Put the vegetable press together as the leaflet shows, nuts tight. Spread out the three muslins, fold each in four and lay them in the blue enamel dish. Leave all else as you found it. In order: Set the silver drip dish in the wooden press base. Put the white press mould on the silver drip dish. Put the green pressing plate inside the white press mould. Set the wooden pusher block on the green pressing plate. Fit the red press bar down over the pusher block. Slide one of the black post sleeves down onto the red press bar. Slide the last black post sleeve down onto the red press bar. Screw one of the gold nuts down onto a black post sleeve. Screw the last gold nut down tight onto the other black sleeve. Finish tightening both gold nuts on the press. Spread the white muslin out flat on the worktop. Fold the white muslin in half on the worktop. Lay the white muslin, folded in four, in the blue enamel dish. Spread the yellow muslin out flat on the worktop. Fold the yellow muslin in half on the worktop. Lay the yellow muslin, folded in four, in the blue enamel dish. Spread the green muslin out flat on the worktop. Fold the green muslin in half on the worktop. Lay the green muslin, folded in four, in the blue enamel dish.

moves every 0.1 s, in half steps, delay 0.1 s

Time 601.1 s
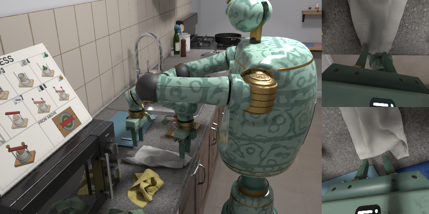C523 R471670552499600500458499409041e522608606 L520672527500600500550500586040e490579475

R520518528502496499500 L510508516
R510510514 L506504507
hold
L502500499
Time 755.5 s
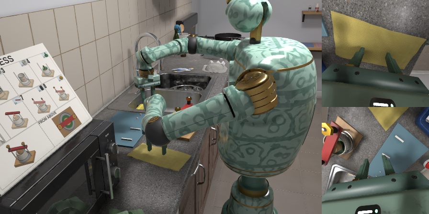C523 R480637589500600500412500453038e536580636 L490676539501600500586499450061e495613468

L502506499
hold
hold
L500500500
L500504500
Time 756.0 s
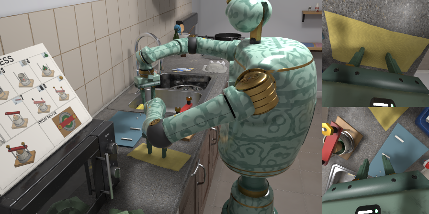C523 R480637589500600500412500453038e536580636 L490679539501600500586499449061e496615468

L502506499
L502508499
L502508499
L500508500
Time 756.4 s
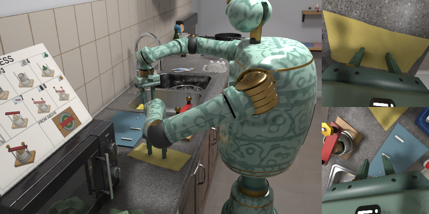C523 R480637589500600500412500453038e536580636 L490681539501600499586499449061e496616468

L500508500500500500497
hold
hold
hold
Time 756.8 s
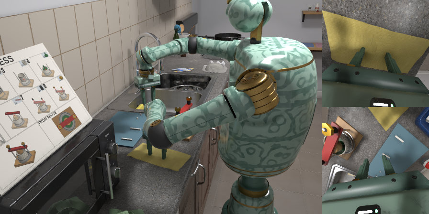C523 R480637589500600500412500453038e536580636 L490681539501600500586499449058e497616468

L501506498
hold
hold
L501506498500500500495
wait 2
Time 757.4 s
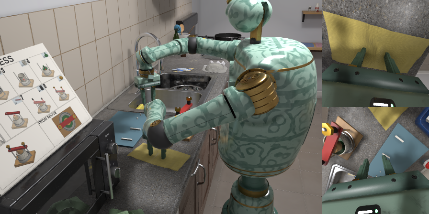C523 R480637589500600500412500453038e536580636 L490681539501600500586499449054e497616468

R500500500 L500508500
L500508500498500501496
hold
L501506498500500500494
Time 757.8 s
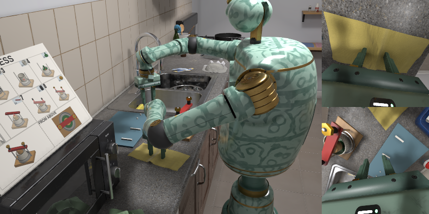C523 R480637589500600500412500453038e536580636 L490681539501600499586499449050e497616468

hold
L501506498500500500496
L499508498
L499508498500500500494
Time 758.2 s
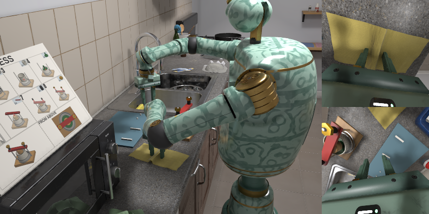C523 R480637589500600500412500453038e536580636 L490681539501600500586499449041e497616468

hold
L501506498498500501496
hold
L499508498500500500494
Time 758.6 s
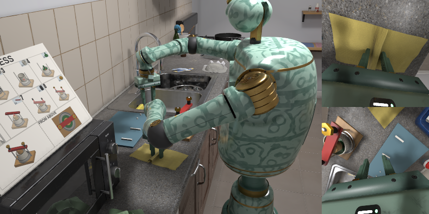C523 R480637589500600500412500453038e536580636 L490681539501600500586499449031e497616468

hold
L501506498500500500496
hold
L499508498498500501494
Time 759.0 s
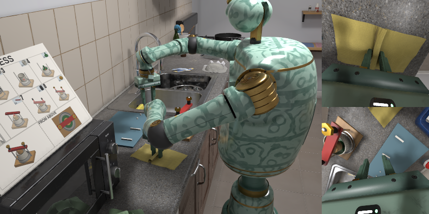C523 R480637589500600500412500453038e536580636 L490681539501600500586499449022e497616468

hold
L499506498500500500495
hold
L500508500500500500494
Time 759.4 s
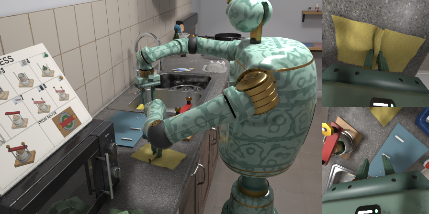C523 R480637589500600500412500453038e536580636 L490681539501600500586499449014e497616468

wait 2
L499506498
L499506498500500500494
hold
L499508498498500501494
L499508498498500501494
